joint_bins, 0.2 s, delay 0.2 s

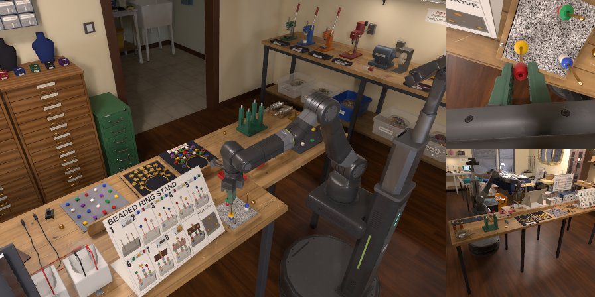R joints -78 42 60 0 77 55, 244 570 148, 0 0 -100, 40 -92 0, 17. Torso joints 407. Base. Camera -469 1263 1065, 61 -55 -56, -66 -75 1

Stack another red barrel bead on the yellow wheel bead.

128 132 134 128 118 128 30 128 128 128 128
